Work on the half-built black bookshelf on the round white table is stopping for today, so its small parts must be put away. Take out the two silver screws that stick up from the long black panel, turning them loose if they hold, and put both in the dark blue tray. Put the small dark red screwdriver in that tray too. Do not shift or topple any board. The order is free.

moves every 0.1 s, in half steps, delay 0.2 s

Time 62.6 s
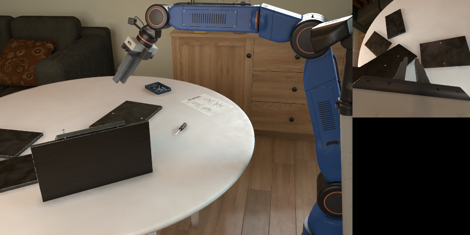C526 R441621584440580503553537577025

R477470383498486508500
R477470383498486508500
R477470383498486508500
R475470383497486507500
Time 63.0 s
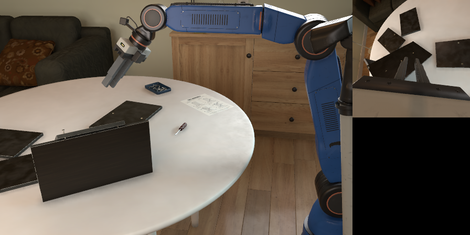C526 R436616560436577498544539581025

R474472384497486507500
R470480383498486508500
R466488383499484511500
R459504389498484510500
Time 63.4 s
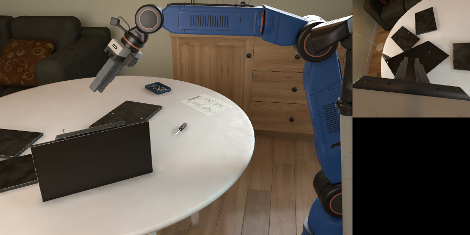C526 R430611536433574491534541584025

R452518399498484508500
R450536422498486508500
R455544444498490508500
R468538470497494505500
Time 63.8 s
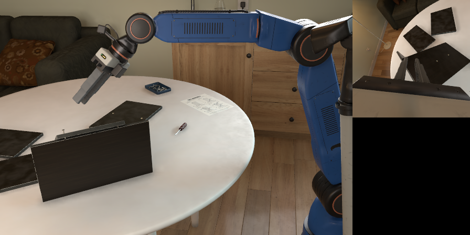C526 R422612514431570484523543587025

R479524484498494504500
R492510494
hold
hold
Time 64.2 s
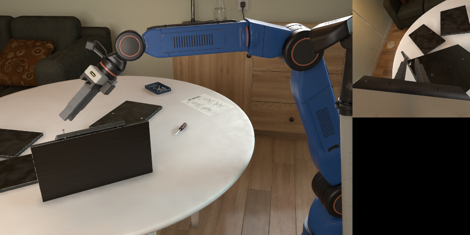C526 R414620506429567479517544588025

hold
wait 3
R504496502
hold
R504494500
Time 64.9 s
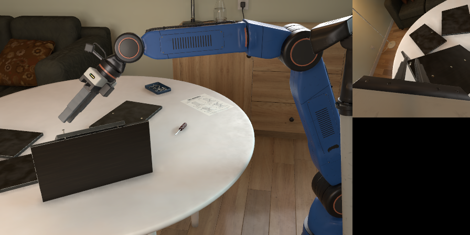C526 R414621505429567479516545588025

hold
hold
R500504496
R495512491
R492520488
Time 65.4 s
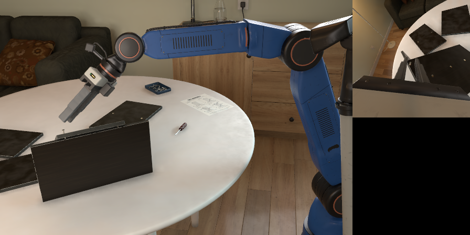C526 R414621506429567479516545588025

R492518488
R492516488
R493512490
R498506495
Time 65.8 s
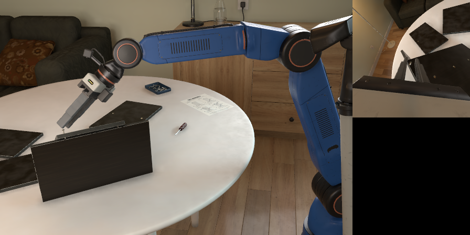C526 R412625504429567479516545588025

hold
hold
R502496501500500500497
hold
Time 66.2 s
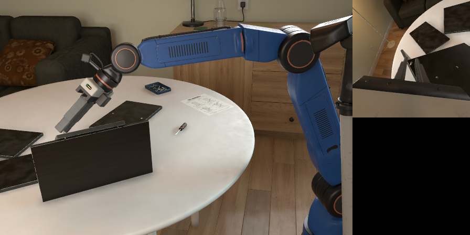C526 R411627502429567479516545588025

hold
hold
hold
R503496499500500500497
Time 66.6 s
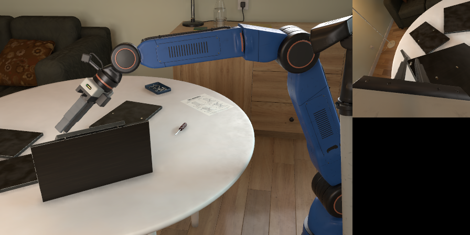C526 R411627503429567479516545588025

hold
R503496499500500500497
hold
R503494499500500500497
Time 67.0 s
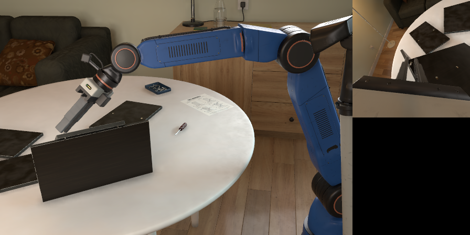C526 R411627502429567479516545588016

hold
R503496499500500500497
R503496499
R503496499500500500497
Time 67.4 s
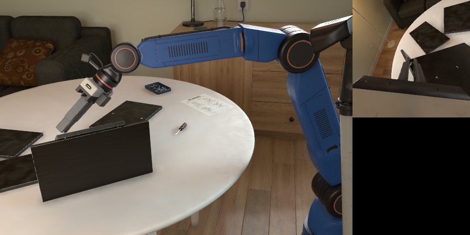C526 R411627502429567479516545588010

hold
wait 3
R502492501
R501488503
R500486504
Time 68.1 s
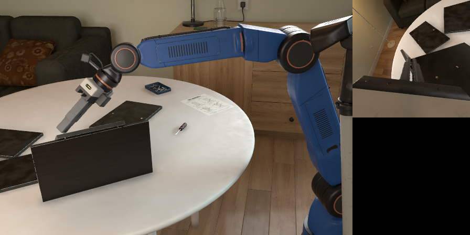C526 R411627502429568479516545588007

R499486506
R497486505
R498484504
R500484504
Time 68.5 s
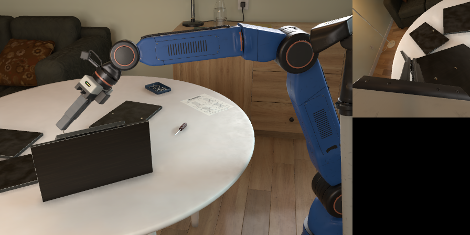C526 R411626504429568479516545588007

R500484504
R500486504
R500488504
R501490503
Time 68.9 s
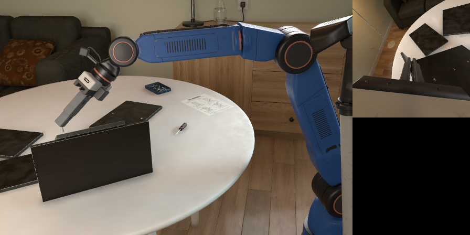C526 R410623505429568479516545588007

hold
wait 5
R503494497
hold
hold
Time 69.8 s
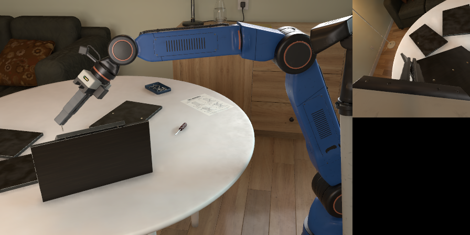C526 R410623505429568479516545588007

hold
R500486509
R500476520
R506474545500504500500
R514480570501508498500
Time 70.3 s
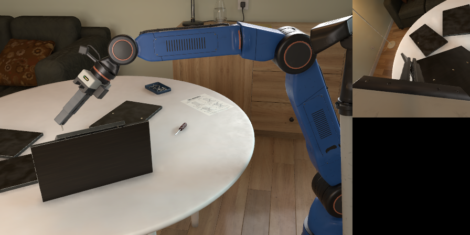C526 R409622505429568479516545588007

R524492595500512496500
R531506605501512494500
R537512612502514492500
R538512614502514492500
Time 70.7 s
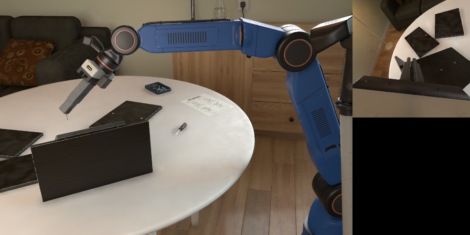C526 R412619519430569482521544587007

R536512613502514492500
R536514613501514494500
R537512612501514494500
R537510612502514492500
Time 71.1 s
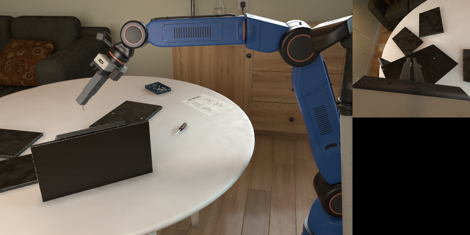C526 R418622542432572488531543585007

R537512612502514492500
R537514612502514492500
R537514612502514492500
R535514611502514492500
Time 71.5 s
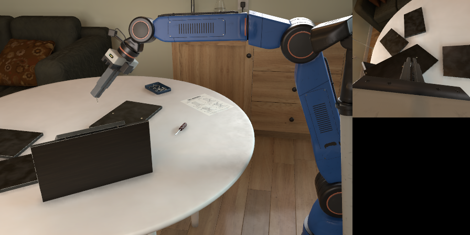C526 R425626565435575494541541581007

R536512613502514492500
R536512613501514494500
R537512612501514494500
R537512612502514492500
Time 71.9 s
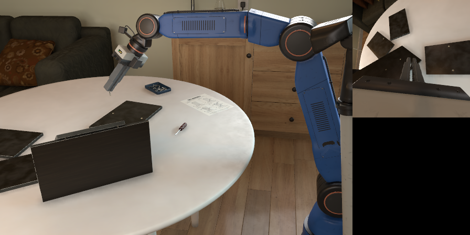C526 R432629589438579500550539577007

R537512612502514492500
R537514612502514492500
R537512612502514492500
R535512611502514492500
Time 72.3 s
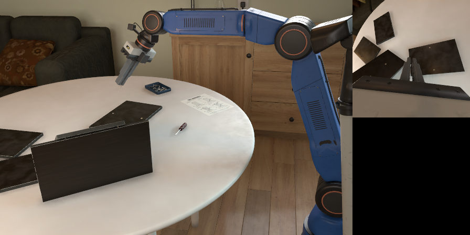C526 R440633612443582506559536572007

R535512611503514495500
R537512612503514495500
R537514612502516492500
R537512612502516492500
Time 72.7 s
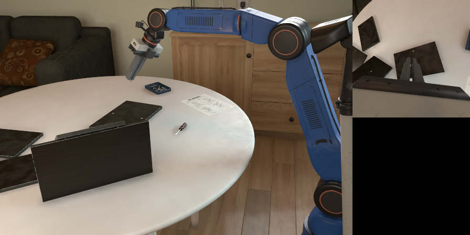C526 R447636635448584511567533566007

R536512609502514492500
R537510610501514494500
R535514611501514494500
R537514612502514492500
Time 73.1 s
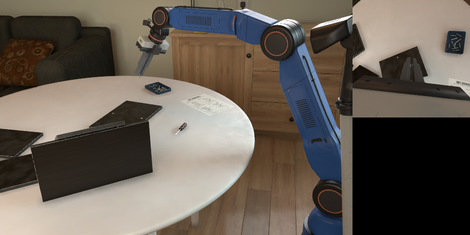C526 R454639658454587516575529559007

R536520609502514492500
R536524609502516492500
R535532606502518492500
R534542602502518490500
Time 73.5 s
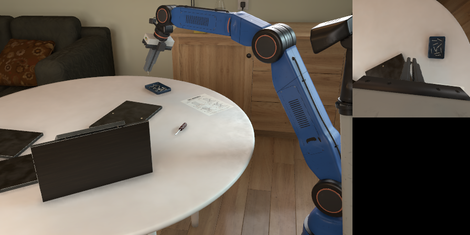C526 R461643681460589520582525551007

R532556592502516492500
R528566583503514495500
R522570563503512495500
R516566542503510495500
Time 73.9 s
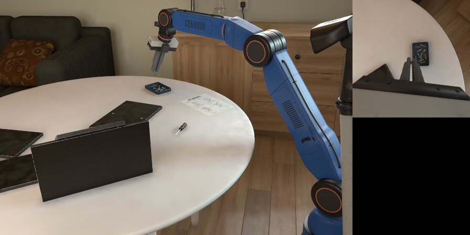C526 R468653703468592525589520541007

R507552523502506496500
R506532511501504498500
R503512503501502498500
R502502501
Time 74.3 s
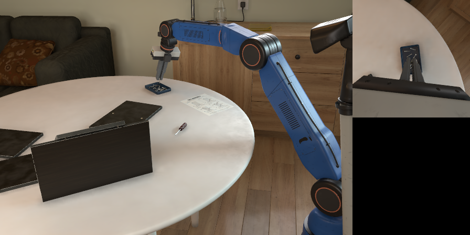C526 R471667713473592527592517535007

hold
hold
hold
hold
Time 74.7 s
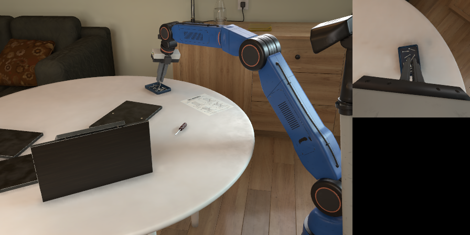C526 R472669714474593528593516534007

R499496497
R497496497
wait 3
R501506498
R501516498
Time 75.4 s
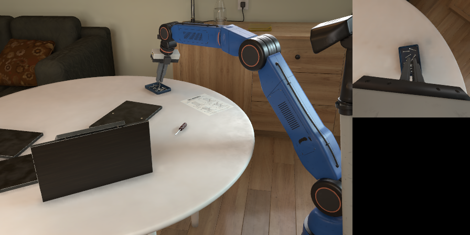C526 R471669713474593528593516534007

R501520498
R500516500500500500515
R500508500
hold
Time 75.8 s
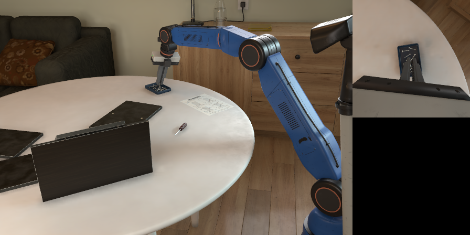C526 R471673713474593527593516534007

hold
R501496498
hold
hold
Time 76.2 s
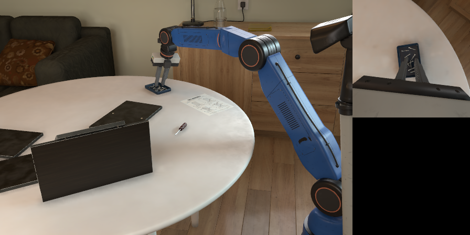C526 R471674713474593527593516534022

hold
hold
R501482498
R503466495500502500500
R505442485500506500500
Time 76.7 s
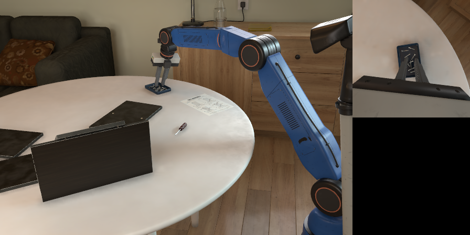C526 R471674713474593527593516534022

R507428470501512498503
R514432440501516498500
R522448413499520497504
R529468394499522497500
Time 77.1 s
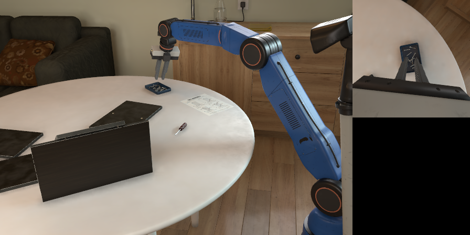C526 R472663709476593529595515529022

R528484387499522497500
R529494385497520497500
R528496387497520497503
R528496387497520497500
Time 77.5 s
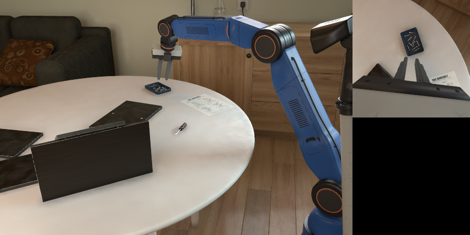C526 R477658688482593532598514514026

R529496385497520497500
R529496385497520497500
R529496385499520497503
R529496385499520497500
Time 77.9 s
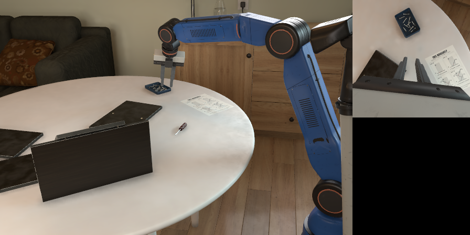C526 R483658665488594533599513500029

R529496385497520497500
R528496387497520497500
R529498385497520497503
R529498385497520497500
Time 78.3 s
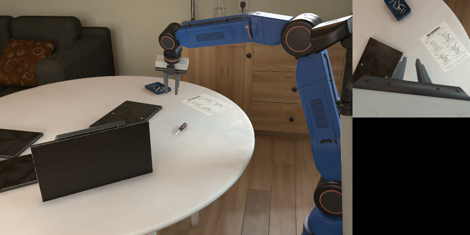C526 R489658642494594534598511486032

R529500385497520497500
R527510389497522497500
R525524393496522498500
R521540411496520498500
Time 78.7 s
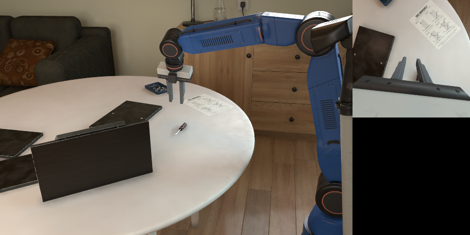C526 R495658618501594534595509472035

R518544433496516498500
R510540459497510497500
R507528475496506498500
R503514488
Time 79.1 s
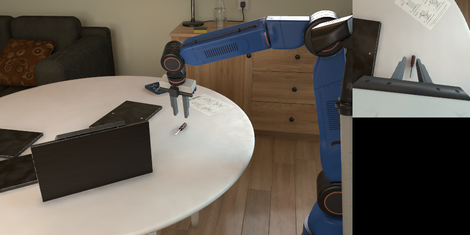C526 R499667602506594533591508459035

hold
R501498498500500500500
R501496498
hold
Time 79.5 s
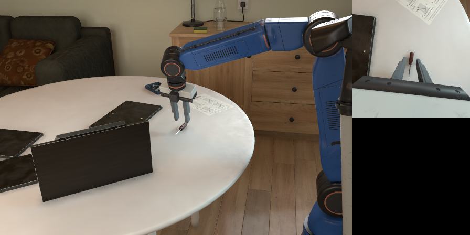C526 R499670600507595532590507457035

hold
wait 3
R502496501
hold
hold
